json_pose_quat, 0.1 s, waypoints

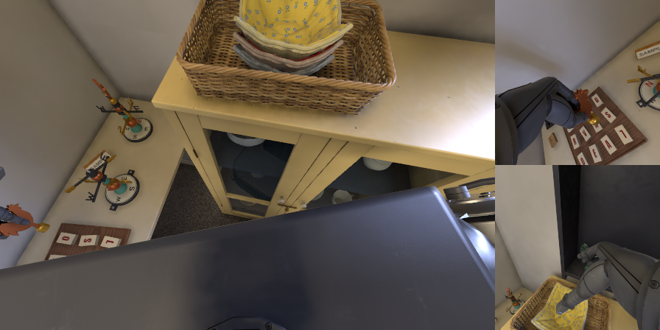R 395 -188 814, 31 59 -74, 94 -30 16, 81, tips 13 -10 103, 18 89 104, 3 90 105, -11 90 102, -24 88 86. L 283 509 265, -14 -18 -97, -27 -94 21, 4, tips 13 -29 104, 18 -45 106, 3 -44 104, -11 -41 102, -23 -41 92. Base. Camera 111 -10 750, 41 -8 -91, -19 -98 0
{"right": {"position": [0.395, -0.188, 0.814], "rotation": [0.147, -0.737, -0.574, -0.326], "gripper": 0.081, "thumb": [0.013, -0.010, 0.103], "index": [0.018, 0.089, 0.104], "middle": [0.003, 0.090, 0.105], "ring": [-0.011, 0.090, 0.102], "little": [-0.024, 0.088, 0.086]}, "left": {"position": [0.283, 0.509, 0.265], "rotation": [0.100, 0.983, -0.142, -0.058], "gripper": 0.004, "thumb": [0.013, -0.029, 0.104], "index": [0.018, -0.045, 0.106], "middle": [0.003, -0.044, 0.104], "ring": [-0.011, -0.041, 0.102], "little": [-0.023, -0.041, 0.092]}, "base": [0.000, 0.000, 0.000]}

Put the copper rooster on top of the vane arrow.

{"right": {"rotation": [0.147, -0.738, -0.574, -0.323]}, "left": {"position": [0.391, 0.450, 0.264], "rotation": [0.028, 0.911, -0.411, -0.002], "gripper": 0.000, "thumb": [0.014, -0.041, 0.100], "index": [0.017, -0.037, 0.103], "ring": [-0.010, -0.039, 0.101]}}
